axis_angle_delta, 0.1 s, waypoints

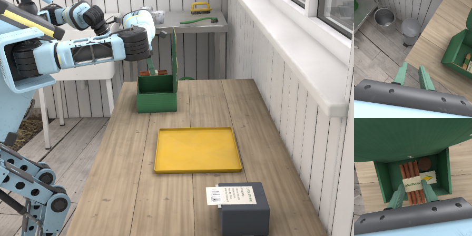R 565 -133 139, 20 -10 -98, -39 -92 1, 44. L 537 155 143, 45 -7 -89, -18 -98 -1, 30. Base. Camera -194 -1694 669, 45 80 -40, 87 -50 -3

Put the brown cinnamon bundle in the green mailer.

right position: 1.4 2.5 -0.6; rotation: 0.29 -0.06 -0.95 2.3; gripper: 4.2
left position: 0.0 0.0 0.0; rotation: -0.54 0.84 0.09 0.2
base: 0.0 0.0 0.0
